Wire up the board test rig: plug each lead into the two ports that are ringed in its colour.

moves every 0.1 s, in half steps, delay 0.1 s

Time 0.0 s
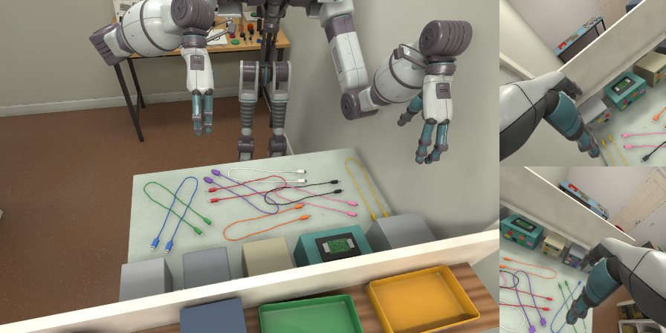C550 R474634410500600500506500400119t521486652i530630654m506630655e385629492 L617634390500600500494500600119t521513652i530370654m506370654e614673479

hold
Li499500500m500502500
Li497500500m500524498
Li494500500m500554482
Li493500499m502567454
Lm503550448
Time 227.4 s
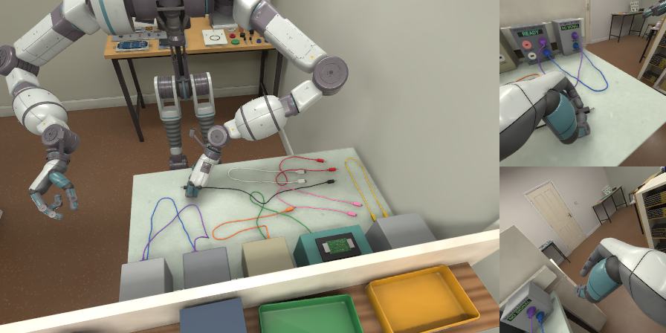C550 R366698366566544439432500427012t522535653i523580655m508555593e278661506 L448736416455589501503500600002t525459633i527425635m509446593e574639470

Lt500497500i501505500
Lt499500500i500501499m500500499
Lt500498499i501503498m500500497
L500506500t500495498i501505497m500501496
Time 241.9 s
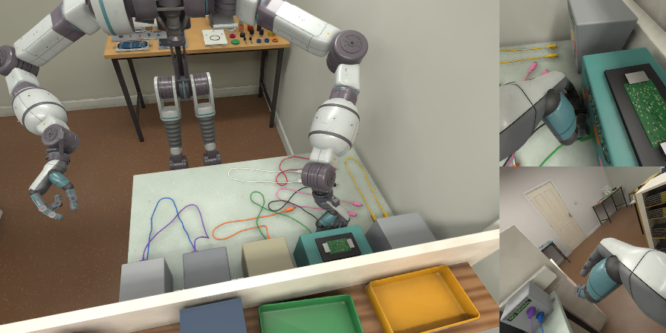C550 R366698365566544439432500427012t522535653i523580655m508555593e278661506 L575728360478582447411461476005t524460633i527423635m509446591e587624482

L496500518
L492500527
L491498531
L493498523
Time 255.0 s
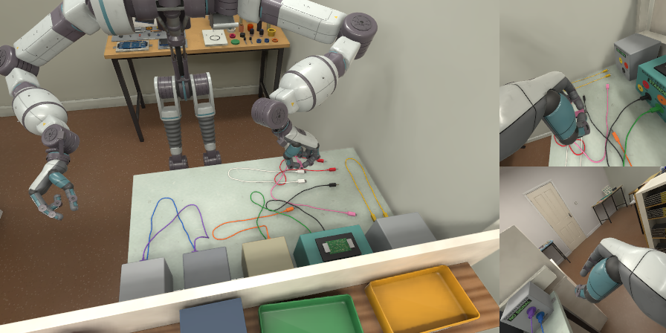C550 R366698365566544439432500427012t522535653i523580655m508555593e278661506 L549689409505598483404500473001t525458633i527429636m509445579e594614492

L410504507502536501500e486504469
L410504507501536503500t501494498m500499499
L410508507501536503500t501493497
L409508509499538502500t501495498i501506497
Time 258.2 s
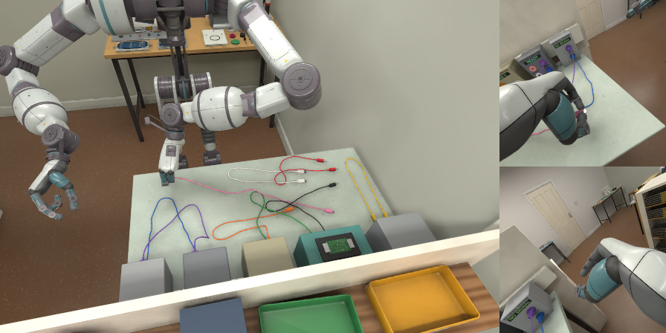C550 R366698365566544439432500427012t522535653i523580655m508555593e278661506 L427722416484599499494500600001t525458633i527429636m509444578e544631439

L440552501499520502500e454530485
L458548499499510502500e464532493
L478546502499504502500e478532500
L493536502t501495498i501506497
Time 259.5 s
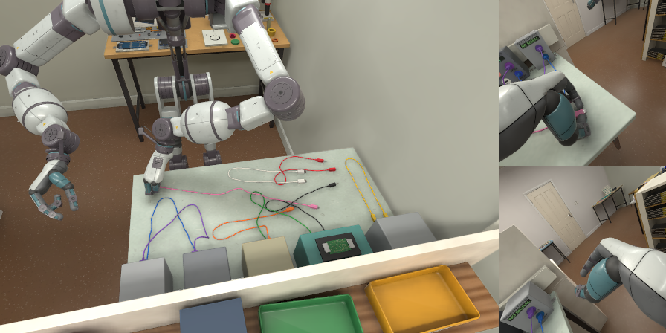C550 R366698365566544439432500427012t522535653i523580655m508555593e278661506 L414736417483599501509500600007t524463633i527425635m509444579e533640436

Lt500503500i499490499m500501509
Li500499500m500500507
Lt500499500i500501500
Lt500498500i501505500m500499500
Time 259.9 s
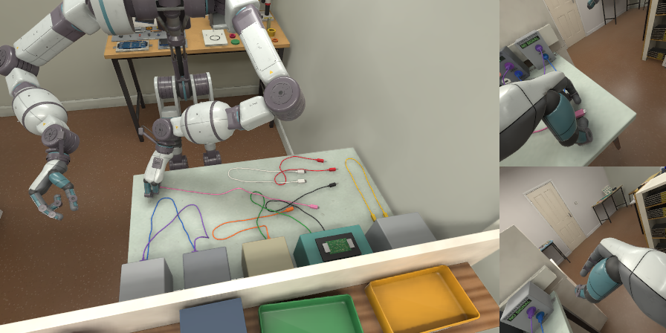C550 R366698365566544439432500427012t522535653i523580655m508555593e278661506 L414736417483599501509500600021t524470633i525411634m509446591e533640437

Lt500495499i501506499m500500496
Lt500494499i501506499
Lt500501500i500499501m500500502
Li500499502
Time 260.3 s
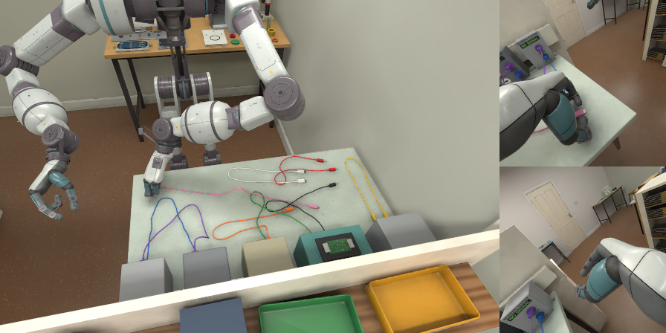C550 R366698365566544439432500427012t522535653i523580655m508555593e278661506 L414736417483599501509500600014t525466632i526417634m509446589e533640436

Lt500501500i500501500m500500502
Lt500501501i500500501m500500502
Lt500499500i500501500m500500501
Li500499501
hold
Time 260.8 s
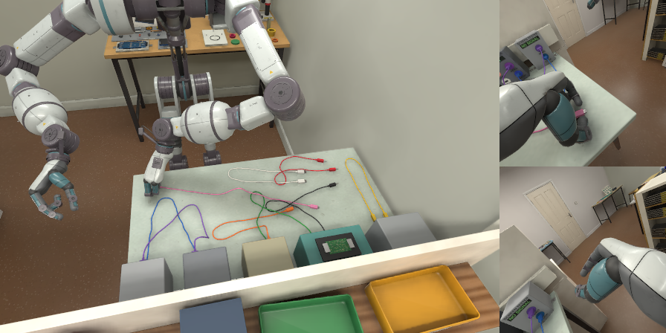C550 R366698365566544439432500427012t522535653i523580655m508555593e278661506 L414736417483599501509500600015t524467633i526417635m509446593e533640436

Li499499500
L502488501t500497500i500502500
L504466500t500499500
L520450499500498504500t500497499i501504499m500500497e531466503
L544450502501492509500t500495499i501506498m500501496e561468521
L565462503502486518500t500499501i500501501m500500501e588486546
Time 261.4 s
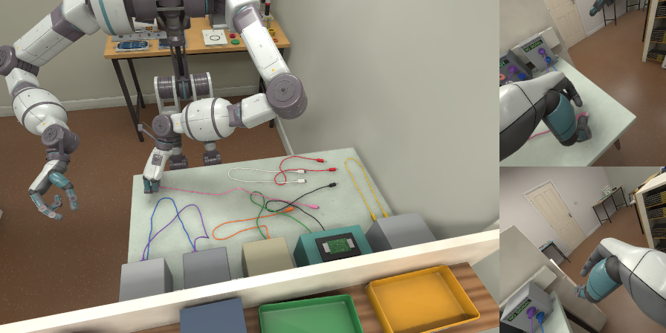C550 R366698365566544439432500427012t522535653i523580655m508555593e278661506 L415731417482598501509500600012t525465633i526419635m509446592e536637437

L573478506501478526500t500500501i500501500m500500502e601510568
L573490504500476530500i499497501e601524583
L571496505499474532500e596532591
L569500504497474531500e589534598
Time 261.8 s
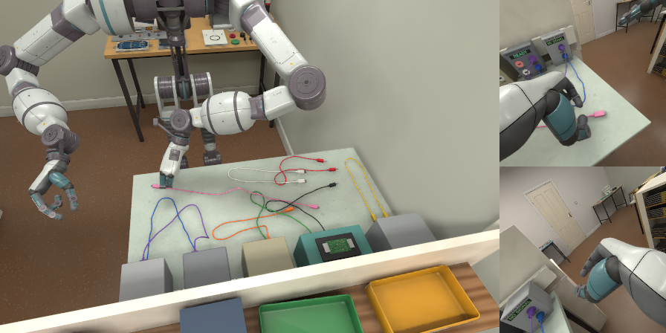C550 R366698366566544439432500427012t522535653i523580655m508555593e278661506 L428725417467594498496500600009t524464633i526421635m509446592e554637448

L568504506495472530500e582536601
L570502507493472529500e574534605
L570502507493472530500e568534604
L570502507491470529500e559534605
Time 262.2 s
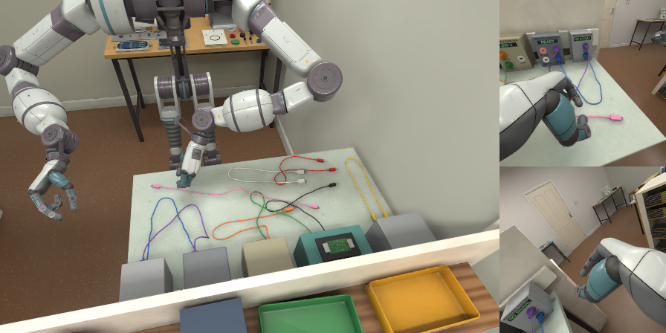C550 R366698365566544439432500427012t522535653i523580655m508555593e278661506 L441724418449585488478500598010t524464633i526420635m509446592e571643468

L570502507490470526500e549530602
L570502507488468526500e542526599
L569506509489468524500e533526594
L569504509487468523500e527526587
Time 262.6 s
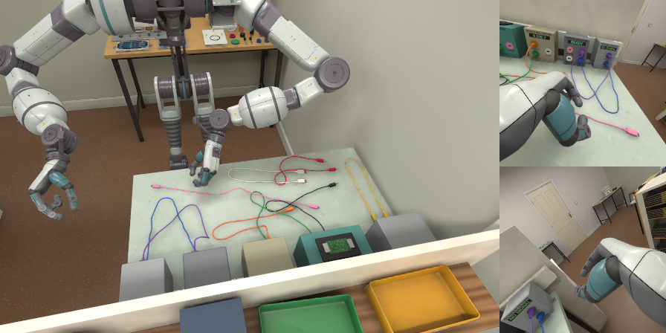C550 R366698365566544439432500427012t522535653i523580655m508555593e278661506 L455724418439574472459500591010t524464633i526420635m509446592e582648488

L568502506486466520500e521534593
L567504508487466519500e511546602
L567502508486464516500e503550606
L567502510486464514500e497550599
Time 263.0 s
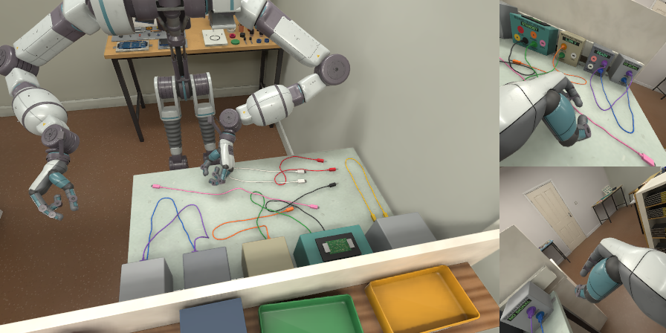C550 R366698365566544439432500427012t522535653i523580655m508555593e278661506 L469723419437561452439500580010t524464633i526420635m509446592e586654507

L565502509487462512500e490550590
L566502507488460510500e482550583
L564502505486460508500e476550576
L562502506487460506500e470554570
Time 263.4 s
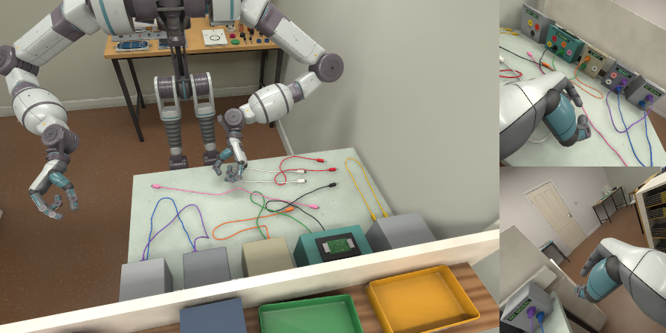C550 R366698366566544439432500427012t522535653i523580655m508555593e278661506 L483723420446551433422499562010t524464633i526420635m509446592e585663525

L560502505490460503500e465558566
L560500505493458502500e457560563
L559500503495458502500e450562560
L556500504496458500500e442564557
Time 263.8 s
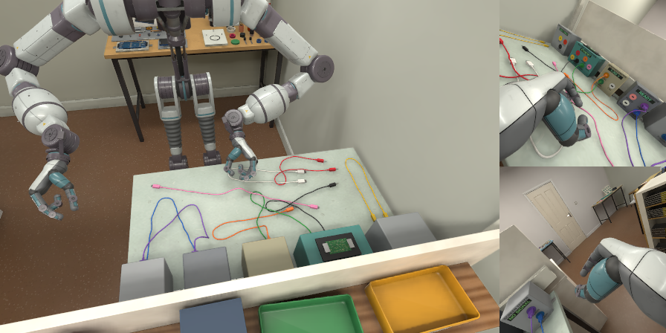C550 R366698366566544439432500427012t522535653i523580655m508555593e278661506 L497723420465545418408500539010t524464633i526420635m509446592e580673539

L554502503498458499500e433568554
L553498501498456499500e424572550
L551500500500456500500e414576547
L540500502503466499500e425562536
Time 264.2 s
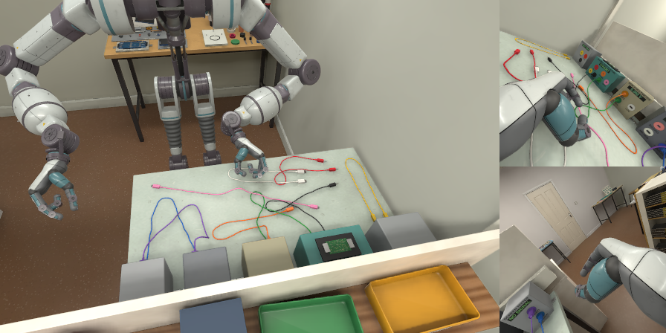C550 R366698365566544439432500427012t522535653i523580655m508555593e278661506 L510722421489543410401500512010t524464633i526420635m509446592e568685550

L521502501503480499500
hold
hold
hold
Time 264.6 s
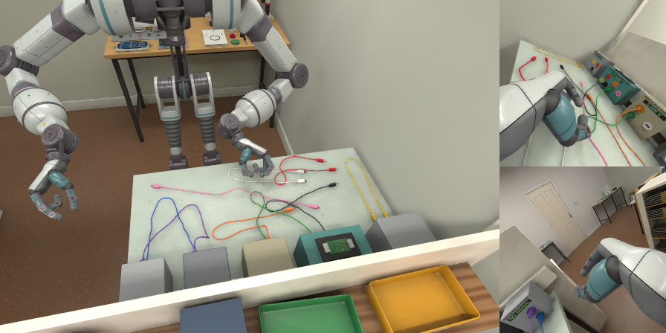C550 R366698366566544439432500427012t522535653i523580655m508555593e278661506 L516722421503544410400500496010t524464633i526420635m509446592e559693555

hold
hold
L518498498502486501500e461528513
L537496497504470501500e418554525
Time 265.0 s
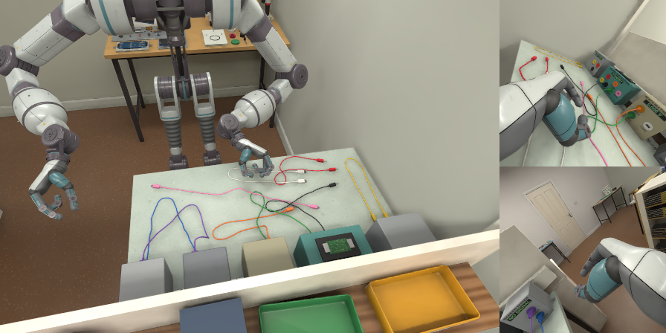C550 R366698365566544439432500427012t522535653i523580655m508555593e278661506 L516722421504544410400500495010t524464633i526420635m509446592e558693555

L548498499506460500500e388570526
L549494499506458500500e377568514
L549498499506458500500e368566504
L550496497507458503500e362562491
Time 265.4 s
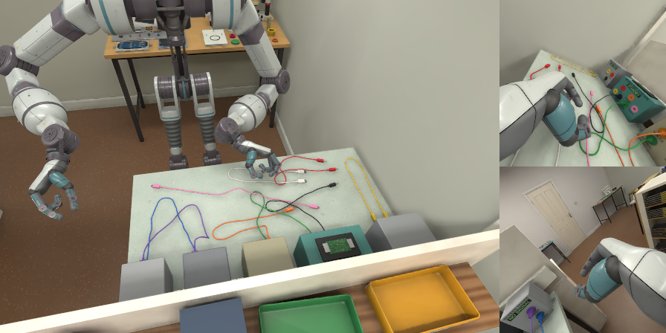C550 R366698366566544439432500427012t522535653i523580655m508555593e278661506 L527722421526548416405500470010t524464633i526420635m509446592e540704559

L548496497507460503500e359556477
L548496497509460504500e363548461
L546498498509460504500e393536443
L546496496511458506500e431522427
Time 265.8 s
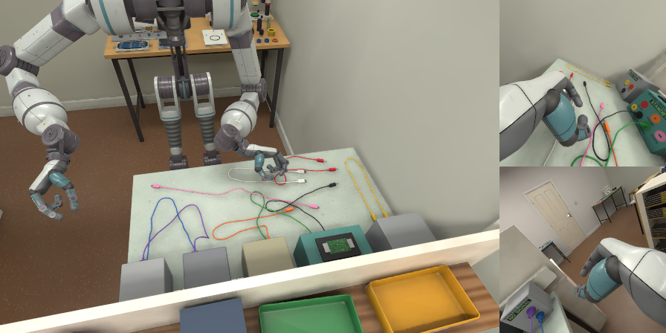C550 R366698366566544439432500427012t522535653i523580655m508555593e278661506 L537721421545554429416500446010t524464633i526420635m509446592e513715556

L548496497510458508500e455514419
L549494495510460508500e466508415
L548498497510460508500e472506415
L547494494509460510500e477502412
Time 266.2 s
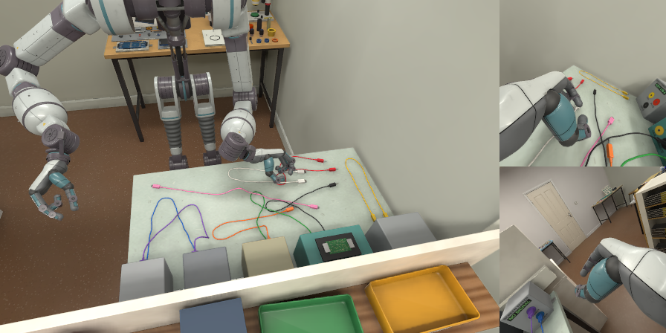C550 R366698365566544439432500427012t522535653i523580655m508555593e278661506 L547721422559561448434500425010t524464633i526420635m509446592e503718541

L545494493508460512500e482498412
L547494494508462514500e476494410
L547494494508462514500e450492406
L549494495506462513500e426488400
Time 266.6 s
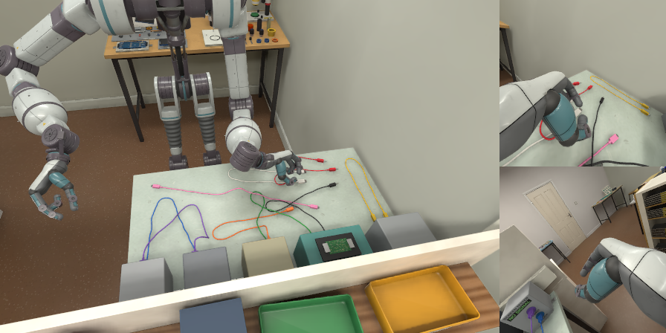C550 R366698365566544439432500427012t522535653i523580655m508555593e278661506 L557721422565569468456499410010t524464633i526420635m509446592e498718524

L546494496506462513500e420480393
L546496496505462515500e431472389
L547496494503462514500e443464385
L548500497503462514500e455456385
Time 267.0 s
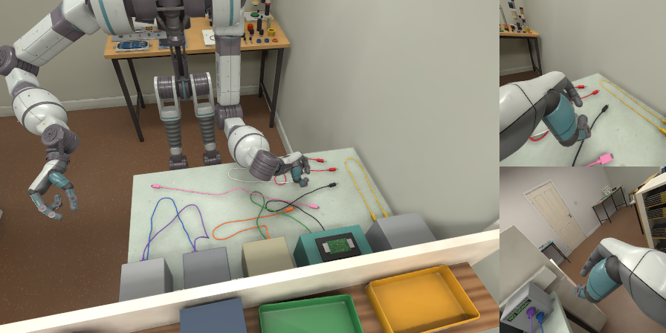C550 R366698365566544439432500427012t522535653i523580655m508555593e278661506 L566720422563577488481500402010t524464633i526420635m509446592e484715503

L548502497501462515500e470450386
L548502497501464515500e484442389
L549506499499464515500e496438392
L549510499499464515500e509434397
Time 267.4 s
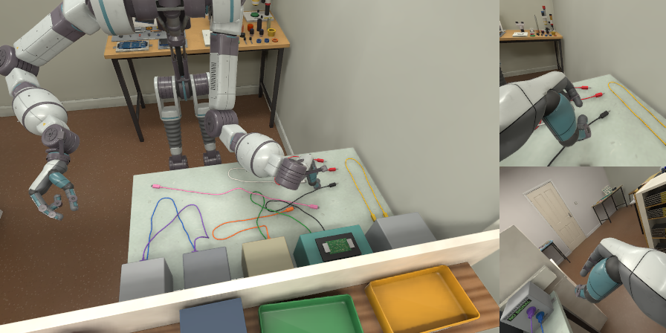C550 R366698365566544439432500427012t522535653i523580655m508555593e278661506 L575721422555583504506500400010t524464633i526420635m509446592e478705480

L553520501497464514500e527438410
L554528499497468514500e544446427
L547532500496480509500e549470461
L536532501499490504500e542492490
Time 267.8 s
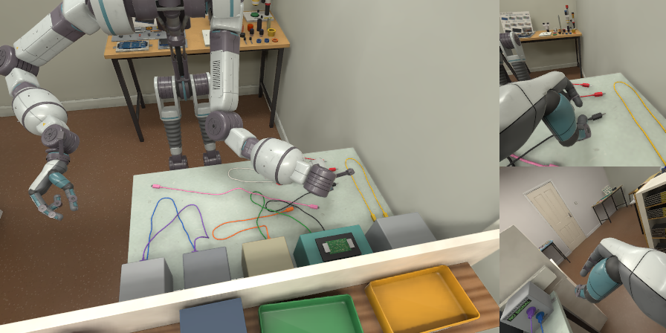C550 R366698365566544439432500427012t522535653i523580655m508555593e278661506 L584726422544589514530500404010t524464633i526420635m509446592e482693462

L521522501e526502505
L510508502
hold
hold
